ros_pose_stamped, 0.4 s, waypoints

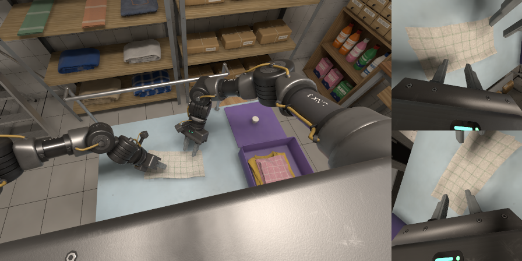R 428 -54 75, -43 31 -85, 78 61 -17, 40. L 393 85 72, -1 -41 -91, -57 -75 34, 40. Base. Head -12 60. Camera 116 -14 795, 49 -10 -87, -21 -98 0
right_pose: {position: {x: 0.4281, y: -0.0537, z: 0.0753}, orientation: {x: -0.442, y: -0.854, z: -0.039, w: 0.271}}
right_gripper: {position: 0.0398}
left_pose: {position: {x: 0.3929, y: 0.0848, z: 0.0723}, orientation: {x: 0.932, y: -0.295, z: 0.059, w: 0.200}}
left_gripper: {position: 0.0398}
base: {forward: 0.0000, left: 0.0000, turn_left: 0.000}
head: {pan: -0.209, tilt: 1.047}

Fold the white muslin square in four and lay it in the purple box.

right_pose: {position: {x: 0.4407, y: -0.0162, z: 0.0698}, orientation: {x: -0.237, y: -0.955, z: -0.022, w: 0.180}}
left_pose: {position: {x: 0.3730, y: 0.0519, z: 0.0676}, orientation: {x: 0.978, y: -0.169, z: 0.088, w: 0.088}}
head: {pan: -0.212, tilt: 1.046}
